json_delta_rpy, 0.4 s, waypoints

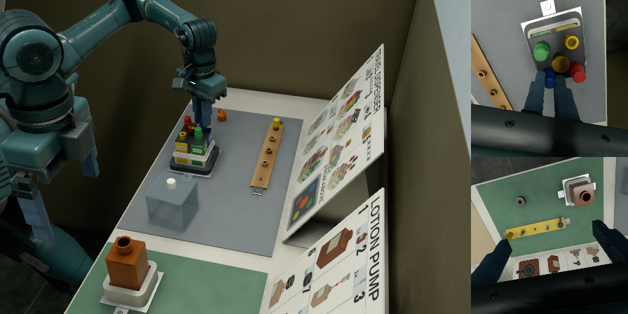R 370 -189 318, 0 0 -100, 0 100 0, 110. L 394 312 116, 0 0 -100, -89 46 0, 14. Base. Camera 681 -582 743, -18 76 -62, 97 23 1

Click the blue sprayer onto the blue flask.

{"right": {"position": {"x": 1.1, "y": 0.5, "z": -0.2}, "rotation": {"roll": 0.0, "pitch": 0.1, "yaw": 0.0}}, "left": {"position": {"x": -0.5, "y": -0.8, "z": -0.6}, "rotation": {"roll": -0.4, "pitch": 0.2, "yaw": -0.2}, "grip": 0.22}, "base": {"forward": -0.2, "left": 0.2, "turn_left": 0.0}}
